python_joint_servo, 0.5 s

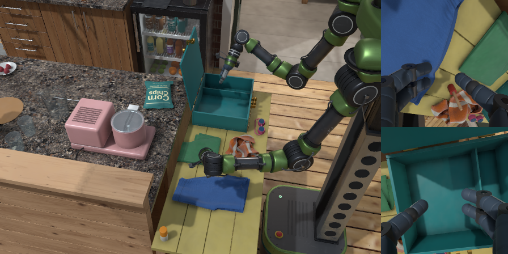R joints 17 14 104 46 -105 89, 587 -284 233, 31 0 -95, -8 -100 -2, 45, tips 0 -31 146, 12 31 147, -12 31 147. L joints 19 16 82 57 -91 107, 577 250 133, 2 -32 -95, 49 -82 29, 31, tips 0 23 144, 12 -25 145, -12 -25 145. Torso joints 728. Base. Camera 439 1291 1472, 14 -68 -72, -98 -20 -1
right.servo_j([0.299, 0.252, 1.813, 0.803, -1.835, 1.551])
right.gripper.move(0.045)
right.move_thumb(0.000, -0.031, 0.146)
right.move_index(0.012, 0.031, 0.147)
right.move_middle(-0.012, 0.031, 0.147)
left.servo_j([0.334, 0.271, 1.428, 0.995, -1.580, 1.876])
left.gripper.move(0.031)
left.move_thumb(0.000, 0.023, 0.144)
left.move_index(0.012, -0.025, 0.145)
left.move_middle(-0.012, -0.025, 0.145)
torso.move(0.728)
base.move(0.000, 0.000, 0.000)

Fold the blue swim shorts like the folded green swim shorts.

right.move_thumb(0.000, -0.031, 0.145)
right.move_middle(-0.012, 0.031, 0.146)
left.servo_j([0.284, 0.346, 1.316, 0.741, -1.282, 2.165])
left.gripper.move(0.038)
left.move_thumb(0.000, 0.028, 0.146)
left.move_index(0.012, -0.027, 0.146)
left.move_middle(-0.012, -0.027, 0.146)
